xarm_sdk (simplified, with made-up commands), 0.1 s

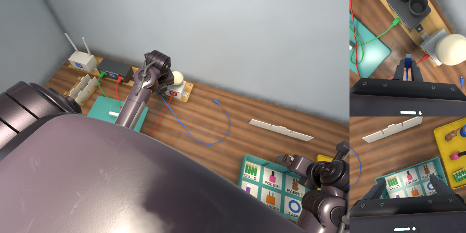R 425 -230 168, 34 0 -94, 0 -100 0, 110. L 447 351 123, 10 15 -98, 85 -52 1, 16. Base. Head 34 62. Camera 107 37 747, 39 27 -88, 56 -83 0
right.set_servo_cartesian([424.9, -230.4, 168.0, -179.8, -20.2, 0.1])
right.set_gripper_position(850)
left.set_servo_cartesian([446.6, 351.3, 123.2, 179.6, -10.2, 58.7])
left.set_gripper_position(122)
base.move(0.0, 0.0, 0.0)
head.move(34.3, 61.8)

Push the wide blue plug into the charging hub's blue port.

right.set_servo_cartesian([424.9, -230.4, 167.9, -179.8, -20.1, 0.1])
left.set_servo_cartesian([431.7, 407.9, 122.3, 179.8, -11.2, 48.6])
left.set_gripper_position(0)
base.move(-0.1, 0.0, 0.0)
head.move(34.2, 61.8)
